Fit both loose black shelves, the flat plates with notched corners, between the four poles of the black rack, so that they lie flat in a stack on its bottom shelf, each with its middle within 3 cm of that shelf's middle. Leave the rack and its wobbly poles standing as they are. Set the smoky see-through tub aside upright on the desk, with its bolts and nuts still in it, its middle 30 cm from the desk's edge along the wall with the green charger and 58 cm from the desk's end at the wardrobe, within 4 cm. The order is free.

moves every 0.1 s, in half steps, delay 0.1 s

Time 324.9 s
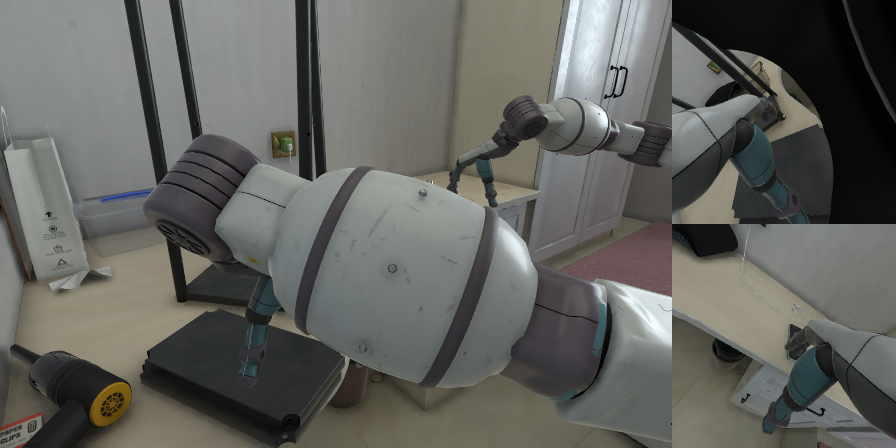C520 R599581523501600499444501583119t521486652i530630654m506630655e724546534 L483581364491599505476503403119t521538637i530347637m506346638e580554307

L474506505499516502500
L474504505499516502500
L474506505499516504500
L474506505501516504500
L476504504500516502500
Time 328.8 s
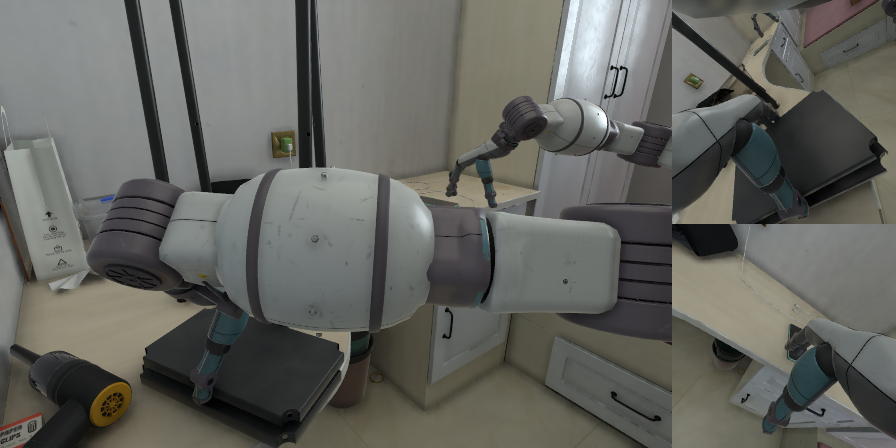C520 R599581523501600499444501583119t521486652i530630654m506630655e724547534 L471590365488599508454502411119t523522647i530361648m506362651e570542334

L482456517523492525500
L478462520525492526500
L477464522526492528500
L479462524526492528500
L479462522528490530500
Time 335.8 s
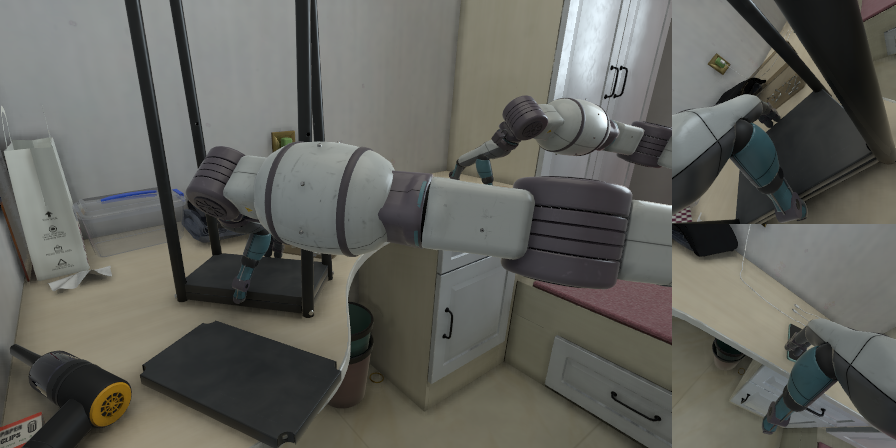C520 R599581523501600499444501583119t521486652i530630654m506630655e724547534 L464590424483598510477506403119t520524645i529359647m506360649e566542356

L498472428t500511495i500491494m500490492
L494486406t501510492i500491492m500490491
L495494400
L494498396t501502498
L495498394t501501499i500499499
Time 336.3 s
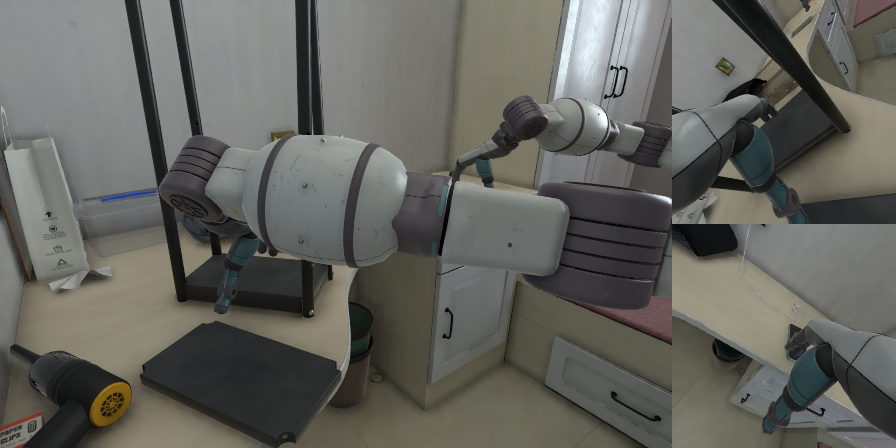C520 R599581523501600499444501583119t521486652i530630654m506630655e724547534 L464585404483598511476507403119t521537636i530348637m506347638e568541346

L500500395498504499500
L504500396498508499500
L513500399495514497500
L523502403493520498500
L528504418491524496500
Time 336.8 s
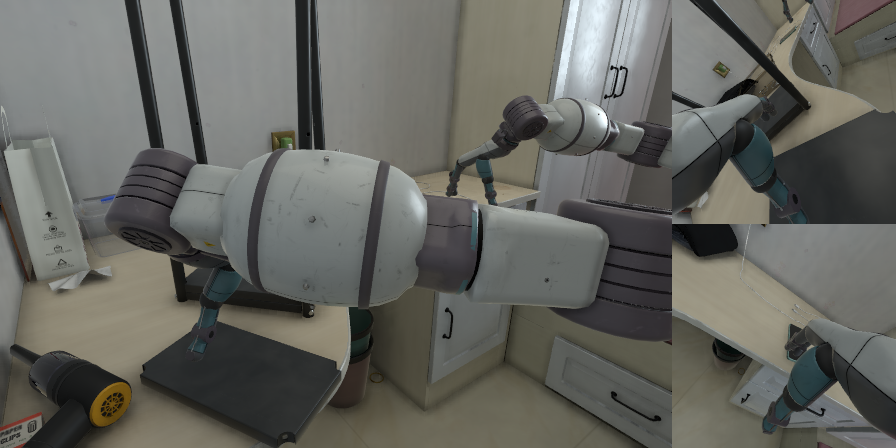C520 R599581523501600499444501583119t521486652i530630654m506630655e724547534 L465584376485598511469506405119t522538636i530347637m506347638e569543338

L530504430491524496500
L522502451493518496500
L516502465495512497500
L510502483
L505500495498504499500
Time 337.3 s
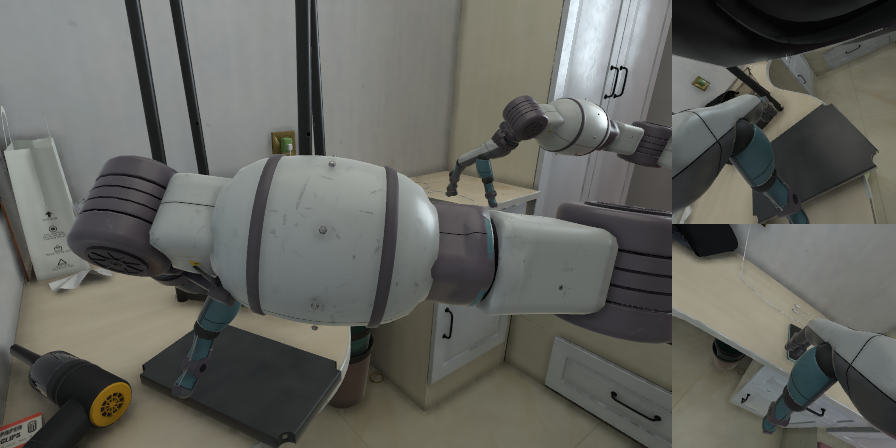C520 R599581523501600499444501583119t521486652i530630654m506630655e724547534 L471585361488599509454502411119t522538636i530347637m506347638e569544337

hold
hold
L499518502t500499502i500501501m500501501
L497534505t500495504i500504504m500505504
L495546505t500495504
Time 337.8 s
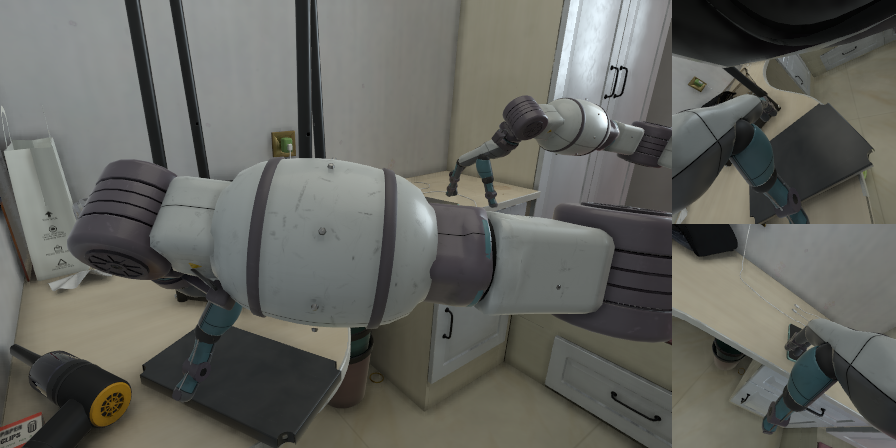C520 R599581523501600499444501583119t521486652i530630654m506630655e724547534 L471587361488599508453502412119t522537638i530348637m506347639e569544338

L495546505i500505504m500505504
L497540503i500506504m500504504
L499530502t500499501i500505504m500504504
L499516502t500499500
Lt500498500
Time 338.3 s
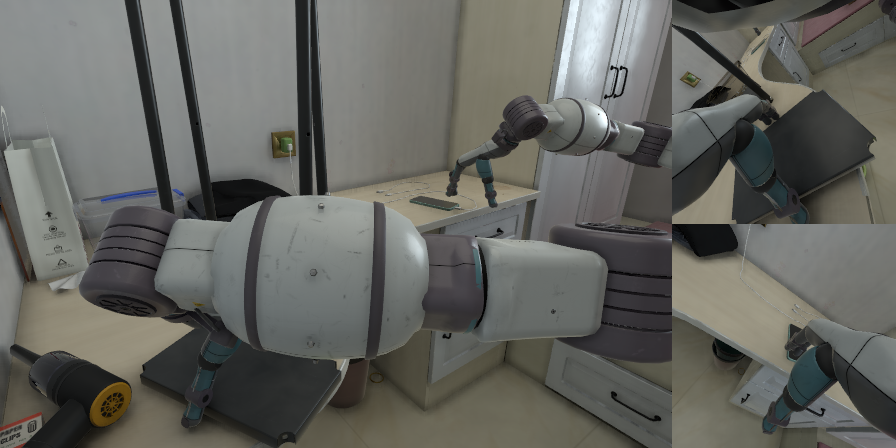C520 R599581523501600499444501583119t521486652i530630654m506630655e724547534 L470597362489599508453502412119t522531642i529356644m506355645e569549337

Lt500497502
Lt500498501i500502501m500501500
Lt500499501m500502502
Lt500496503i501505504m500505504
Lt500495503m500505503
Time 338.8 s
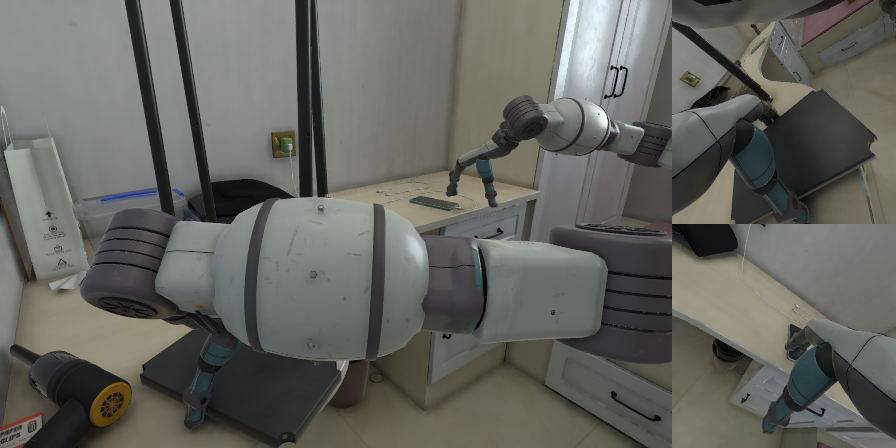C520 R599581523501600499444501583119t521486652i530630654m506630655e724547534 L470597363488599508453502412119t522529643i529358646m506357647e569549336

Lt500495503i500505503m500506503
Lt500495502i500501500
Li500506502m500502500
Lt500487504i500512505m500505501
Lt501478506i500519506m500509501
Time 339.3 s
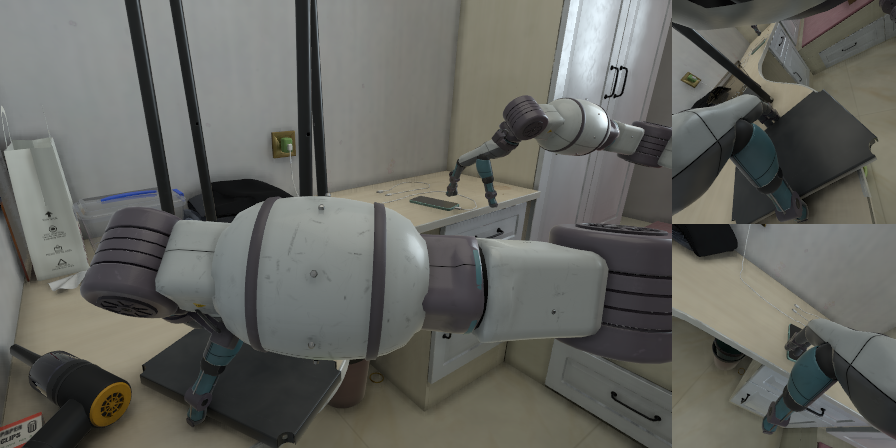C520 R599581523501600499444501583119t521486652i530630654m506630655e724547534 L470597363488599508453502412119t521526645i530361648m506361650e569549336

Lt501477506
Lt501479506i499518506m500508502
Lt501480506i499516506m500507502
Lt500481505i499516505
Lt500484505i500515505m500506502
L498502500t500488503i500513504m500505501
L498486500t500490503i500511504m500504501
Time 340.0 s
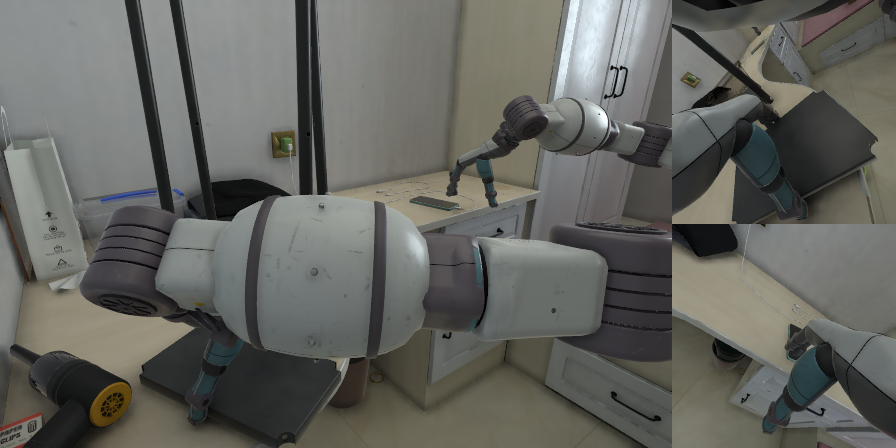C520 R599581523501600499444501583119t521486652i530630654m506630655e724547534 L470597362488599508453502412119t521523646i530362649m506363650e569549337

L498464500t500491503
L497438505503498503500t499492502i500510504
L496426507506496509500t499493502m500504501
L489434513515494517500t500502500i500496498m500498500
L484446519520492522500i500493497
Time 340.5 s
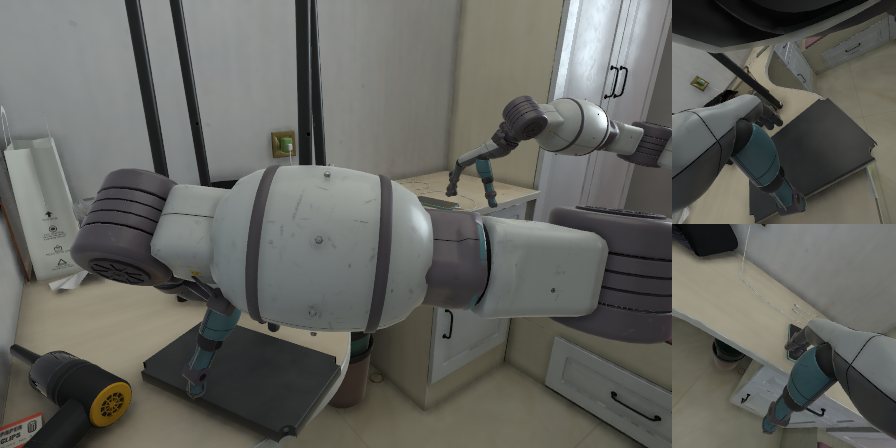C520 R599581523501600499444501583119t521486652i530630654m506630655e724547534 L469586363486598510455503411119t521516648i530371653m506366651e569544338

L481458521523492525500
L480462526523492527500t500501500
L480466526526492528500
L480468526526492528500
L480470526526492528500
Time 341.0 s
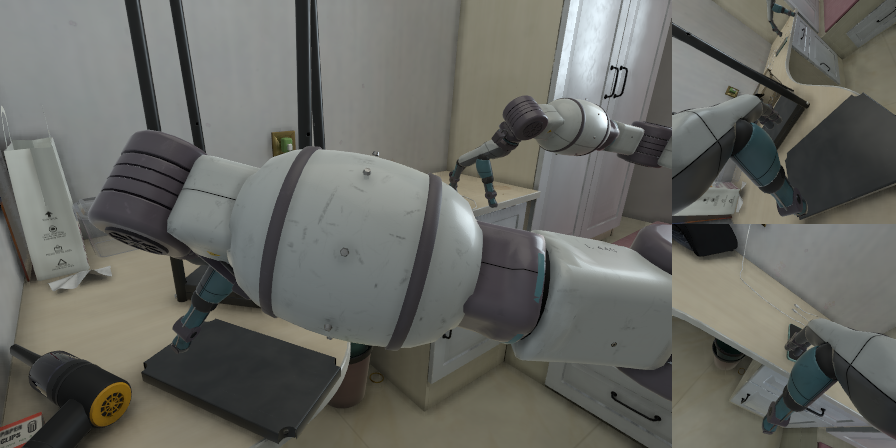C520 R599581523501600499444501583119t521486652i530630654m506630655e724547534 L463574371464590526460510409119t521520648i530364650m506363651e575547319

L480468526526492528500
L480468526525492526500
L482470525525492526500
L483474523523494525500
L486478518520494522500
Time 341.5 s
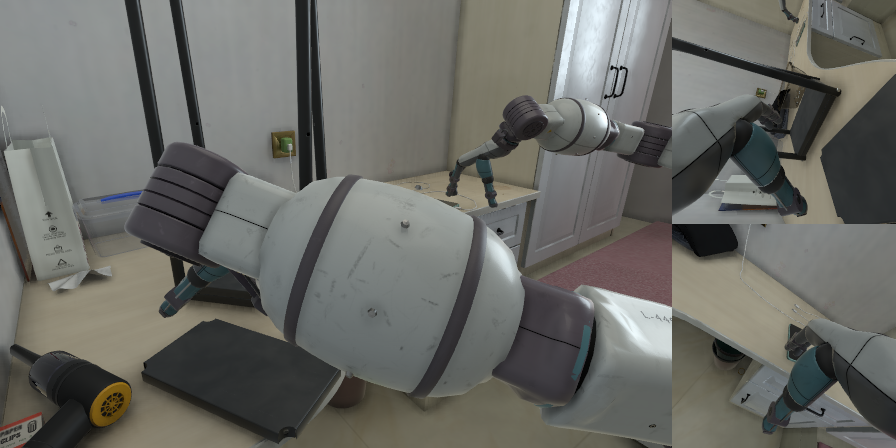C520 R599581523501600499444501583119t521486652i530630654m506630655e724547534 L457565378443571540463521410119t521520648i530364650m506363651e579557309

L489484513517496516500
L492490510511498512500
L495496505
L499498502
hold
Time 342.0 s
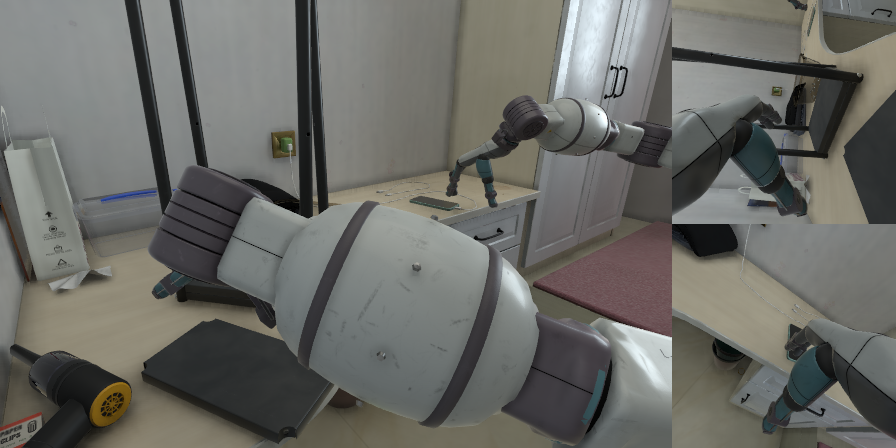C520 R599581523501600499444501583119t521486652i530630654m506630655e724547534 L454561382433558546463527411119t521520648i530364650m506363651e580561306

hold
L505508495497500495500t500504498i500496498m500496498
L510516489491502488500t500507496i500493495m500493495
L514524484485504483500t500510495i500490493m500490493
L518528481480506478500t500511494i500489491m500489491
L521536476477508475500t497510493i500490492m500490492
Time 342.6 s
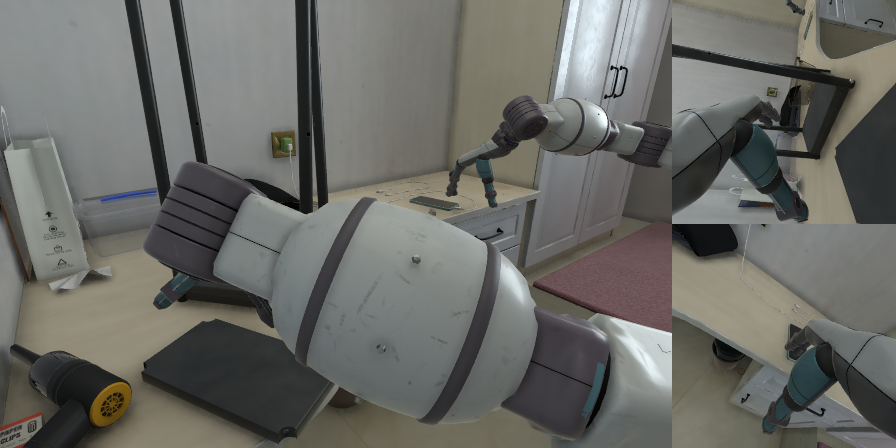C520 R599581523501600499444501583119t521486652i530630654m506630655e724547534 L456564380438565543463524410119t522527645i530357645m506357646e580560306

L521538478474508472500t499506494
L521540476474508472500t501503496
L521538478474508472500
L523540476474508470500
L523538476474508470500
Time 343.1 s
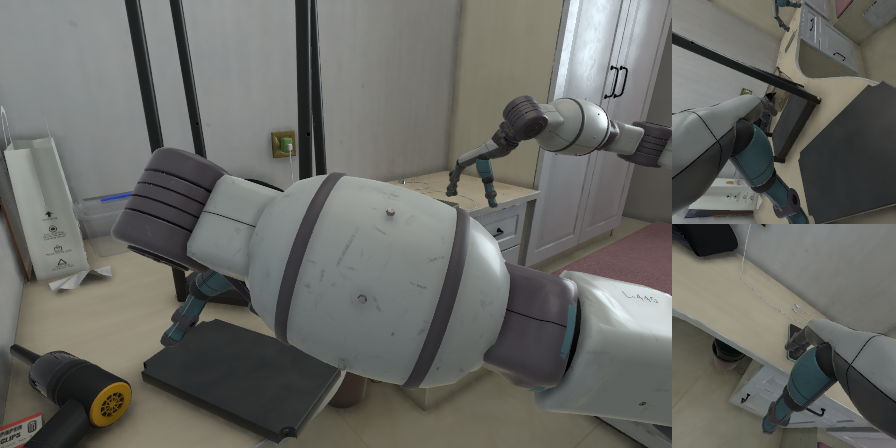C520 R599581523501600499444501583119t521486652i530630654m506630655e724547534 L463574373458585531461514409119t521537637i530348637m506347639e577552314

L521540478474508472500
L521540478474508472500
L518536481477506473500
L515532486480506478500
L512524489483504484500
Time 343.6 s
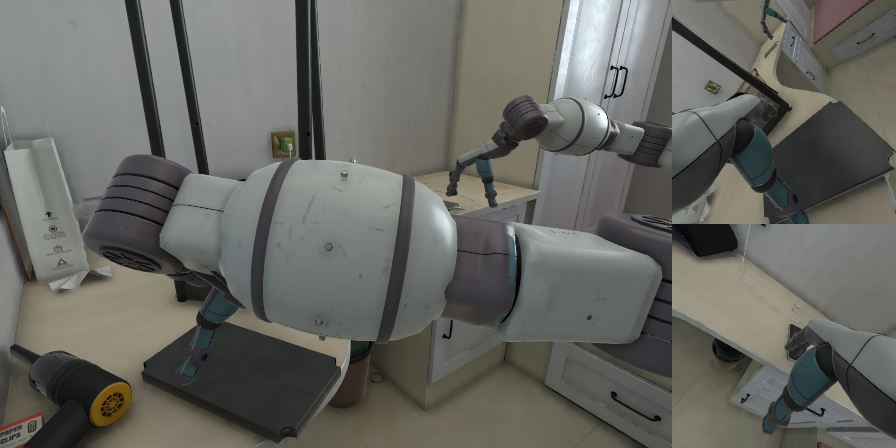C520 R599581523501600499444501583119t521486652i530630654m506630655e724547534 L469584366482597514457505410119t522537637i530347637m506347639e571544330

L508518492489502488500
L505508497494502493500
hold
hold
hold
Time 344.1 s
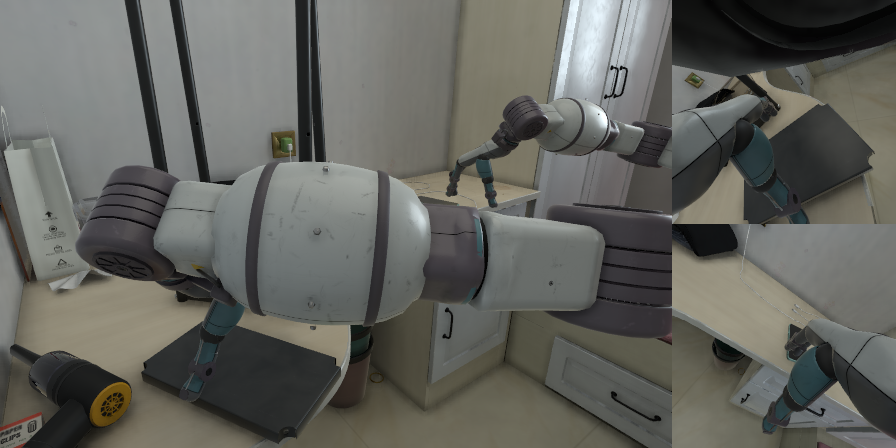C520 R599581523501600499444501583119t521486652i530630654m506630655e724547534 L472588364491599506455502411119t522537637i530347637m506347639e569545340

L496522501t500499502i500502502m500502502
L492542502t500495504i500505504m500506504
L490548502m500506505
L490540502i500505504m500505504
L494522501t500498501i500504503m500504503
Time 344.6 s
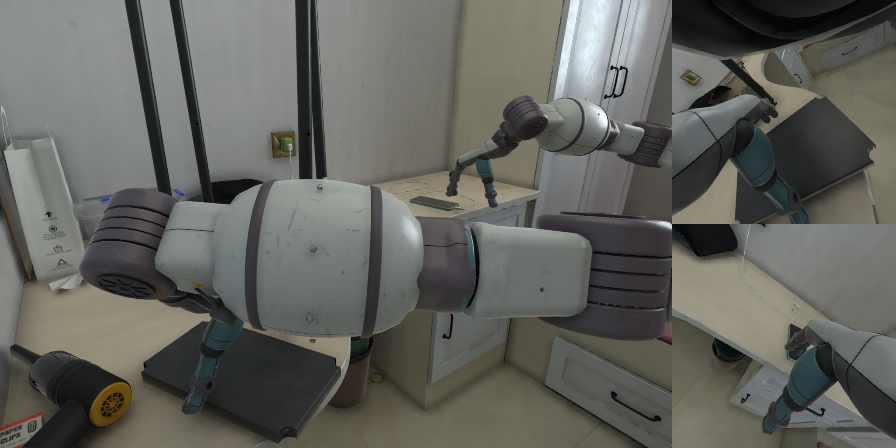C520 R599581523501600499444501583119t521486652i530630654m506630655e724547534 L470595364492599506455501411119t522534640i530352641m506351642e568548342

Li500504503m500503502
Lt500499501
Li500501501
hold
Lt500496502i500503503m500504503
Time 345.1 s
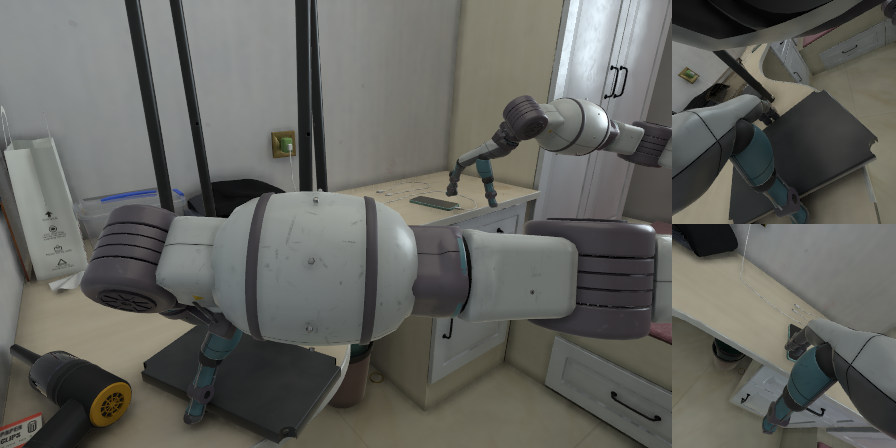C520 R599581523501600499444501583119t521486652i530630654m506630655e724547534 L470597364491599506455501411119t522531642i530356645m506356645e567550345

Lt500493504i500505503
Lt500490506i500506504m500505504
Lt500496503i500503502m500506504
Lt500499500i500501500m500501500
Lt500492502i500507502m500504500
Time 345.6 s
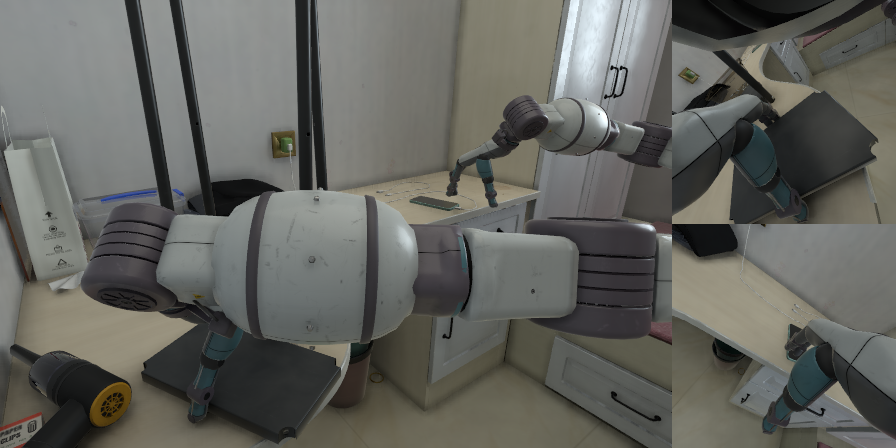C520 R599581523501600499444501583119t521486652i530630654m506630655e724547534 L470597364491599506455501411119t521526646i530360648m506359649e567550345

Lt500481505i500514504m500507500
Lt501474507i500518506m500510502
L500504500
Lt501474507i499518506m500509503
Lt501475506
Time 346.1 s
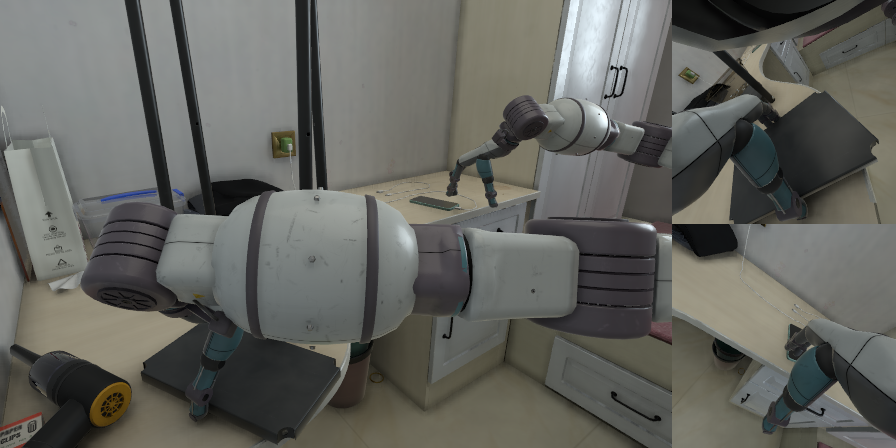C520 R599581523501600499444501583119t521486652i530630654m506630655e724547534 L470597364491599506455501411119t521523646i530363649m506362649e567549344

Lt501476506i499517505m500508502
Lt501479505i500516504m500507501
L500500500t501483505i500514504m500506501
L502492500t501484504i500513504
L504478499t501485504
L505462497
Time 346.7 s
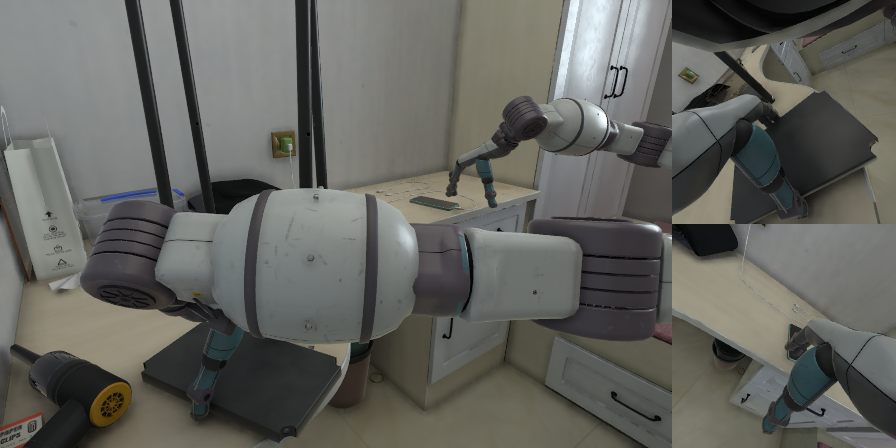C520 R599581523501600499444501583119t521486652i530630654m506630655e724547534 L470596364491599506455501411119t522522647i530362648m506362649e567549343

L506448499502500501500t499486504
L504436501505498505500
L498436507511494512500
L489444513520492520500
L481454521525492526500
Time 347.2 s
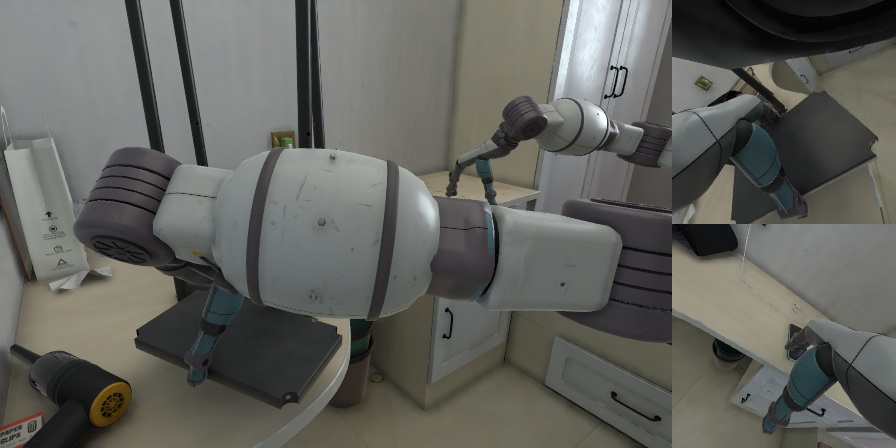C520 R599581523501600499444501583119t521486652i530630654m506630655e724547534 L470582365485598511457504410119t523522647i530362648m506362649e570543336

L475460525528490528500
L474462525528490528500
L475462525528490530500
L476462527528490530500
L476464527528490530500t498486503m501506501
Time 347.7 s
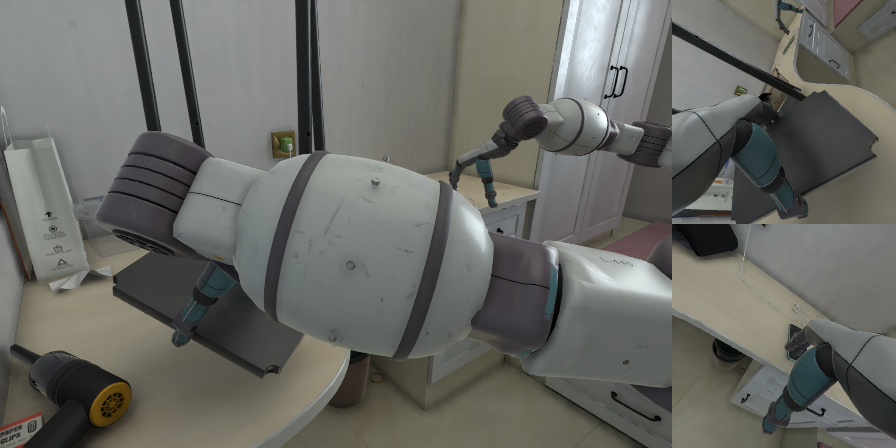C520 R599581523501600499444501583119t521486652i530630654m506630655e724547534 L462572373461587530463515408119t523522647i530362648m506362649e575548318

L476464527528490528500
L476466527526490528500
L477468524523492527500
L482476519520494522500
L485480514517494516500
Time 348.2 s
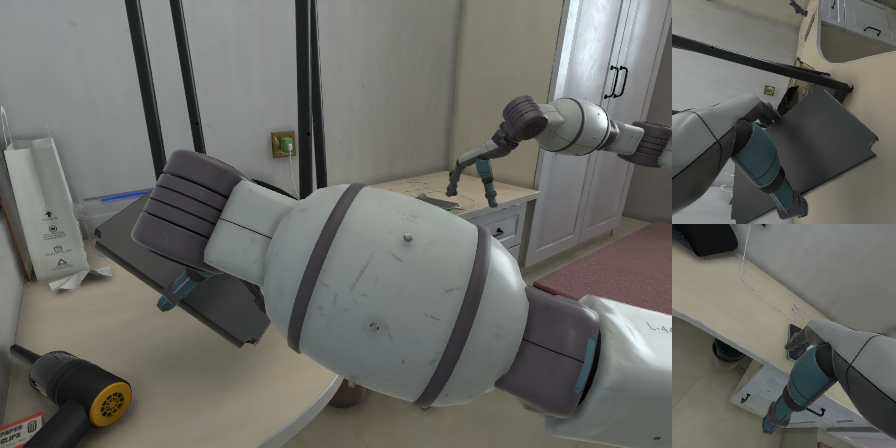C520 R599581523501600499444501583119t521486652i530630654m506630655e724547534 L455563380440567543465526410119t522521647i530361648m507361649e579557308

L490486511514496513500t497486504i499515505
L494490508509498510500
hold
L500498500
hold
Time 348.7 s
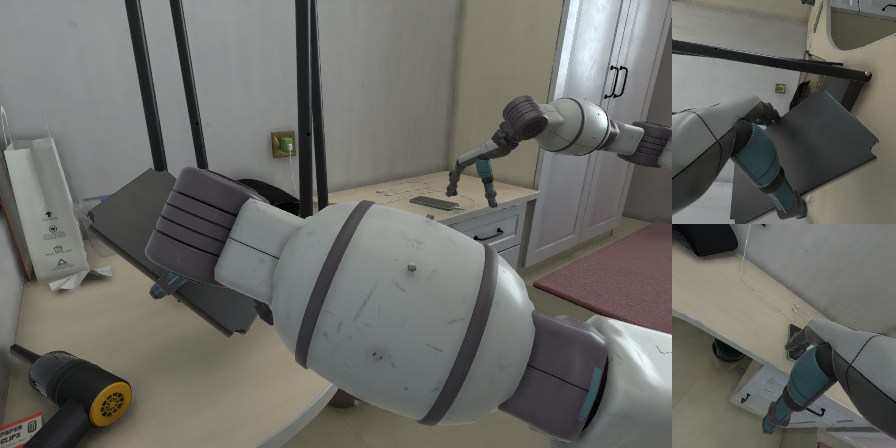C520 R599581523501600499444501583119t521486652i530630654m506630655e724547534 L453560382433559546466530411119t521522647i530361648m507362649e580560306

Lt499486504
L505500511500502500500
L512500530499504502500
L517500551499504502500
L521500567499504502500
L522500577500504502500t500487504
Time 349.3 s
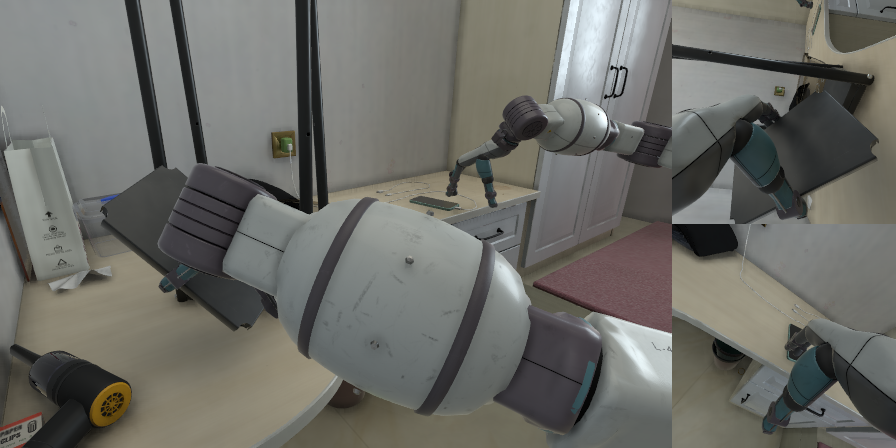C520 R599581523501600499444501583119t521486652i530630654m506630655e724547534 L455560388434558547464530412119t521522647i530362648m507362649e580560306

L521500581
L521500581500502500500
L521498581
L521498581498502500500
L521502581494506501500
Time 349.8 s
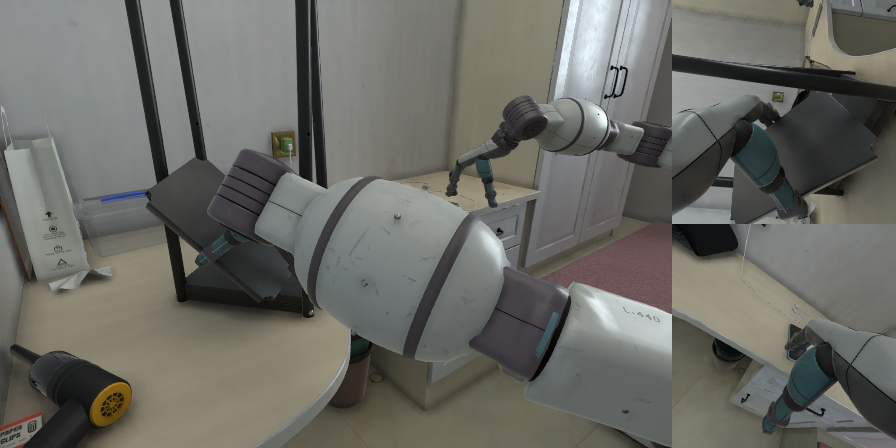C520 R599581523501600499444501583119t521486652i530630654m506630655e724547534 L460560409434558548462529412119t522523647i530362648m507362649e579557309

L518508572489506499500
L512512553486502493500t499487503i499513504m499505501
L507514533487498489500
L503512518489498490500
L500508506494498493500e493494514
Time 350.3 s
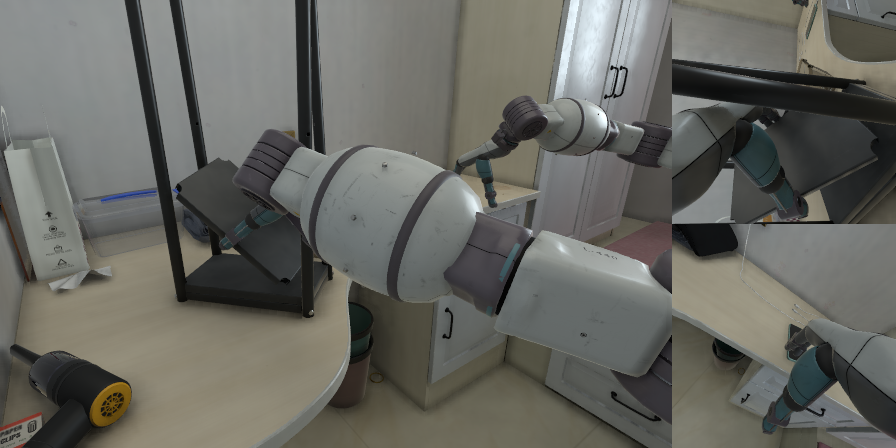C520 R599581523501600499444501583119t521486652i530630654m506630655e724547534 L464563425437565543461522411119t523522647i530361648m506362649e576549317

Li499515505m500506502
L500500498500498498500t498487504
hold
hold
Lt498487503i499513504
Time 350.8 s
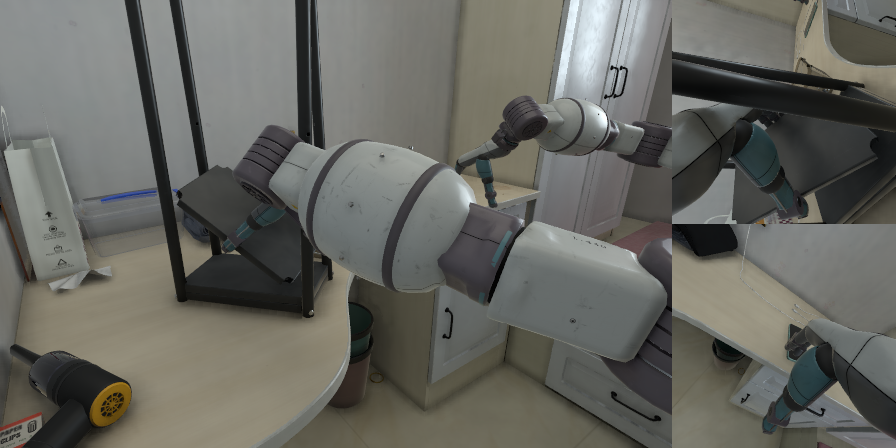C520 R599581523501600499444501583119t521486652i530630654m506630655e724547534 L464565426439568541463521409119t522523647i530362648m506362650e575548319

L500502500497500497500t498488503m500505500
L498510500494498491500
L499516502491496488500
L499518502488496485500
L498518500487496483500
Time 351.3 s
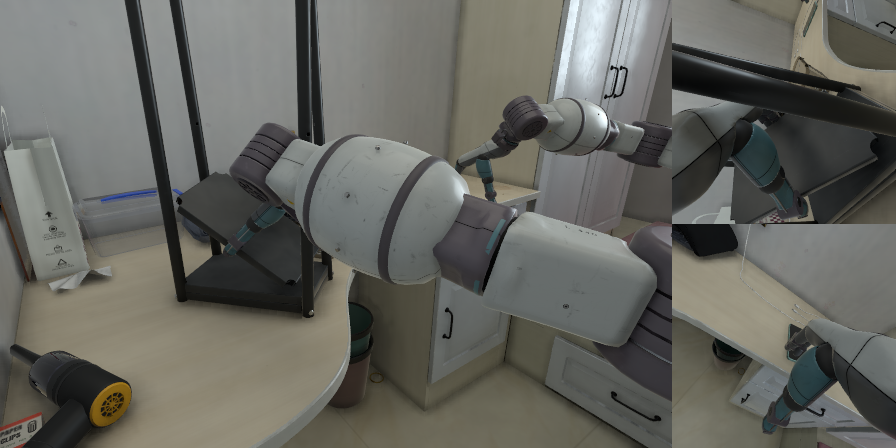C520 R599581523501600499444501583119t521486652i530630654m506630655e724547534 L464567426443574536466519408119t522522647i530361648m506362649e574546321

L498518500487494483500
L500520500488494485500t498488504i500514505m500506502
L500518502488496485500
L498520500490498484500
L497520503490498484500
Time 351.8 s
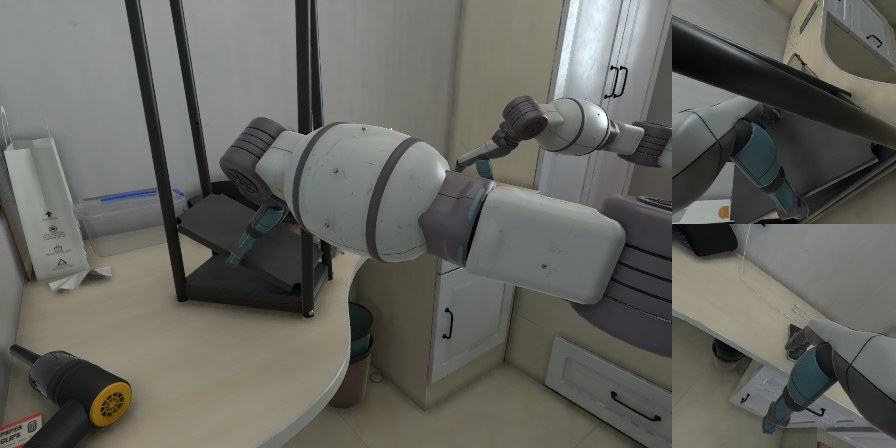C520 R599581523501600499444501583119t521486652i530630654m506630655e724547534 L464573425454585525472513405119t522524646i530362649m506363650e572541329

L494522501490498484500t499488503i499511503m500504500
L497520503490498484500t499489503i499510503m500503500
L497520503491500482500t498490502
L497524505491500482500t499490503i500512504
L497524505491500482500t498489503i500513504m500505501
